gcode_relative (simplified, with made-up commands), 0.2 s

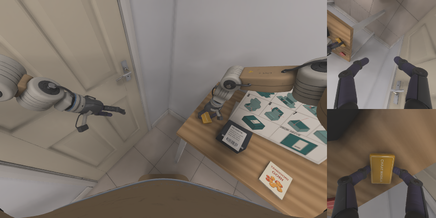R 467 -261 878, 9 1 -100, -8 100 0, 49, tips 0 -33 146, 0 33 147. L 375 213 1042, 36 -40 -84, 13 92 -38, 60, tips 0 39 146, 0 -39 147. Base. Head 0 52. Camera 94 1 1434, 62 0 -79, 0 -100 0

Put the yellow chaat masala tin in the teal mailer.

T1 G91 G1 X0.1 Y0.2 Z2.2 A0.0 B0.0 C0.0 S34.3
T1 M100 (thumb) 0.0 1.5 -1.2
T1 M100 (index) 0.0 -1.5 -1.2
T2 G91 G1 X0.0 Y0.0 Z0.0 A0.0 B0.0 C0.0 S60.8
